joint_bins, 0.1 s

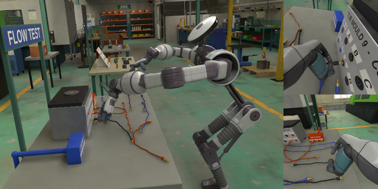R joints 132 89 -91 135 -111 54 -95, 620 -305 194, 18 53 -83, 94 -33 0, 10, tips 24 37 133, 26 79 135, 9 54 93. L joints 130 40 -107 91 -121 84 -9, 913 272 48, 59 -16 -79, 16 -94 30, 0, tips 25 -42 134, 28 -63 135, 9 -56 79. Torso joints 313. Base. Camera 756 1872 667, -7 -96 -28, -99 9 -5

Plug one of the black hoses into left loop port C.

128 128 128 128 128 128 128 20 128 128 128 128 128 128 128 128 128 128 128 128 128 128 128 128 0 128 128 128 128 128 128 128 128 128 128 128 128 128
